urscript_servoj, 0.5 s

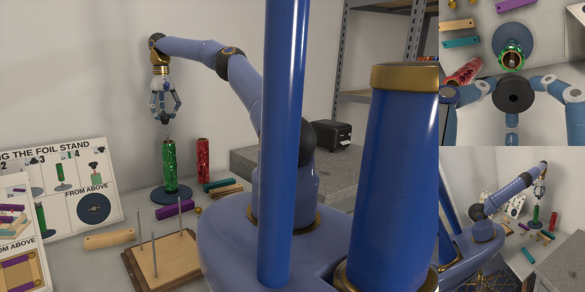R joints -158 -63 -107 44 -60 99 -25, 664 -4 327, 0 -1 -100, 71 70 -1, 46, tips 0 -29 146, 28 16 146, -28 16 146. Torso joints 590. Base. Camera -317 429 538, 78 -54 -30, -57 -82 -1
servoj([-2.7588, -1.1018, -1.8625, 0.7668, -1.0523, 1.7248, -0.4298])
rq_move(173)
set_thumb([0.000, -0.029, 0.146])
set_index([0.028, 0.016, 0.146])
set_middle([-0.028, 0.016, 0.146])
set_torso([0.590])
set_base([0.000, 0.000, 0.0000])

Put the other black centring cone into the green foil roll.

servoj([-2.6243, -1.0888, -1.8287, 1.0334, -1.0276, 1.6021, -0.3189])
rq_move(200)
set_thumb([0.000, -0.009, 0.137])
set_index([0.001, 0.001, 0.133])
set_middle([-0.001, 0.001, 0.133])
set_base([0.000, 0.000, -0.0002])
